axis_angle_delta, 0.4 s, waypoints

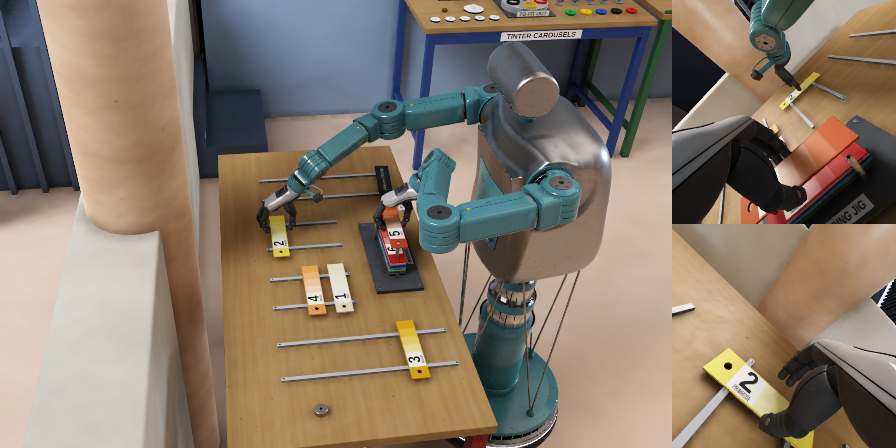R 705 -125 42, 0 0 -100, 100 0 0, 51, tips 15 14 124, 21 80 125, 4 80 126. L 399 -4 120, 0 0 -100, -100 1 0, 40, tips 15 -18 124, 21 -72 125, 4 -74 125. Base. Camera 822 1532 1333, -13 -78 -61, -99 15 2

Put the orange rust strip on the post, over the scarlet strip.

right position: 0.0 0.0 0.0; rotation: -0.71 -0.66 -0.23 0.2; gripper: 5.1; thumb: 0.0 0.0 0.0; index: 0.0 0.0 0.0; middle: 0.0 0.0 0.0
left position: 0.2 0.0 -0.3; rotation: 0.49 -0.02 0.87 1.4; gripper: 2.5; thumb: 0.1 -1.6 -0.3; index: -0.1 1.1 -0.2; middle: 0.0 0.5 -0.1
base: 0.0 0.0 0.0
